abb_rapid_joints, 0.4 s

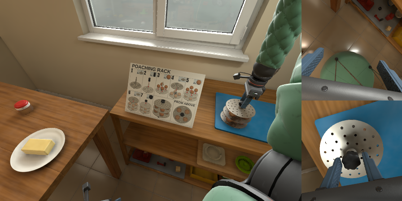R joints 147 24 132 123 31 20 -125, 414 -686 947, 0 0 -100, 70 -71 0, 42. L joints -33 5 -17 143 5 -90 4, 332 94 692, 28 -25 -93, -26 -95 18, 110. Torso joints 674. Base. Camera 131 -37 1439, 68 -29 -68, -39 -92 0
T_ROB_R: MoveAbsJ [146.8,23.7,132.5,123.3,30.6,20.3,-124.6], vmax, fine, tool0;
T_ROB_R: g_MoveTo 42.1;
T_ROB_L: MoveAbsJ [-32.7,5.0,-17.1,142.8,4.6,-90.0,3.5], vmax, fine, tool0;
T_ROB_L: g_MoveTo 110.0;
Set_torso [673.7];
Set_base [0.0,0.0,0.0];

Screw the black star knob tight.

T_ROB_R: MoveAbsJ [152.2,28.2,134.3,123.4,7.4,17.9,-152.5], vmax, fine, tool0;
T_ROB_R: g_MoveTo 2.1;
T_ROB_L: MoveAbsJ [-32.7,5.0,-17.0,142.8,4.6,-90.1,3.5], vmax, fine, tool0;
